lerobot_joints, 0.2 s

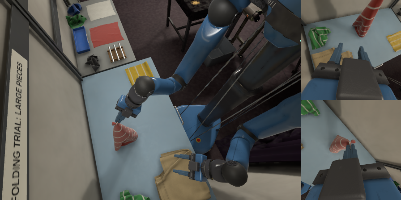R joints -12 25 117 -8 -101 -42, 632 -131 1209, 66 -1 -75, 57 -64 51, 3. L joints 11 -1 132 36 -94 -35, 500 160 1137, 59 -49 -64, -64 -77 0, 51. Torso joints 797. Base. Camera 579 112 1826, -17 -37 -91, -86 50 -4
{"right_j1.pos": -12.1, "right_j2.pos": 25.2, "right_j3.pos": 116.9, "right_j4.pos": -8.4, "right_j5.pos": -101.0, "right_j6.pos": -42.4, "right_grip.pos": 3, "left_j1.pos": 10.6, "left_j2.pos": -0.8, "left_j3.pos": 132.4, "left_j4.pos": 36.4, "left_j5.pos": -93.6, "left_j6.pos": -35.1, "left_grip.pos": 54, "t1.pos": 796.8, "forward.pos": 0.0, "left.pos": 0.0, "turn_left.pos": 0.0}

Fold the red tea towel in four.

{"right_j1.pos": -13.4, "right_j2.pos": 24.1, "right_j3.pos": 119.5, "right_j4.pos": -10.7, "right_j5.pos": -100.0, "right_j6.pos": -48.0, "right_grip.pos": 3, "left_j1.pos": 10.6, "left_j2.pos": -0.7, "left_j3.pos": 132.4, "left_j4.pos": 36.4, "left_j5.pos": -93.7, "left_j6.pos": -35.1, "left_grip.pos": 54, "t1.pos": 796.8, "forward.pos": 0.0, "left.pos": 0.2, "turn_left.pos": 0.0}
